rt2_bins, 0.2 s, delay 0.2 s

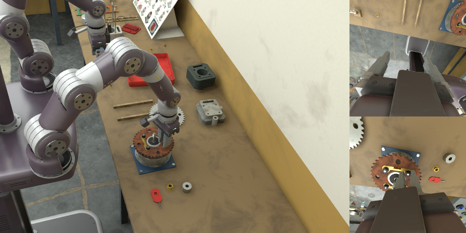R 460 -73 118, 0 0 -100, 34 -94 -1, 18. L 280 220 307, 1 0 -100, 0 -100 0, 94. Base. Camera 87 -997 1199, 29 66 -69, 94 -32 9

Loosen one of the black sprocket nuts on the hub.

0 128 128 128 128 128 39 206 128 128 128 128 128 128 0 128 128 128
